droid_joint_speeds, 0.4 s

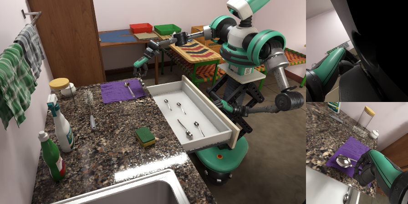R joints 76 27 -66 72 50 -64 44, 675 -105 227, 4 13 -99, 100 1 4, 0, tips 18 37 107, 19 51 108, 6 45 62, -10 43 56, -22 42 50. L joints 10 56 -93 106 -110 -78 135, 249 110 29, 81 -37 -46, -42 19 -89, 0, tips 18 -46 123, 20 -54 126, 5 -40 120, -13 -47 122, -27 -55 108. Torso joints 293. Base. Camera 955 1002 826, -26 -78 -57, -95 32 -1

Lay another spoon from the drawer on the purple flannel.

[0.00, 0.00, 0.00, 0.01, 0.00, 0.00, 0.00, 1.00, 0.000, 0.000, 0.000, 0.000, 0.000, 0.000, 0.000, 0.000, 0.000, 0.000, 0.000, 0.000, 0.000, 0.000, 0.000, 0.00, 0.00, 0.00, 0.00, 0.00, 0.00, 0.00, 1.00, 0.003, -0.002, -0.002, 0.000, -0.003, 0.000, 0.000, 0.000, 0.000, 0.000, 0.000, 0.000, 0.000, 0.000, 0.000, 0.000, 0.043, 0.000, 0.000]
